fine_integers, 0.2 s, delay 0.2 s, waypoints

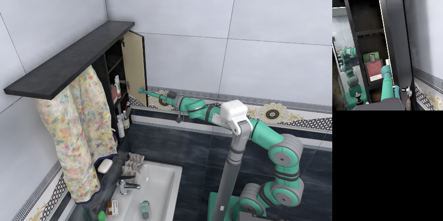R 291 613 705, 30 95 0, 95 -30 0, 40. Camera -609 286 1295, 78 17 -60, 21 -98 0
29066,61305,70533,-14276,-10441,-14331,4000

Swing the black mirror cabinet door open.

33939,57647,70479,-14348,-10434,-14356,4000
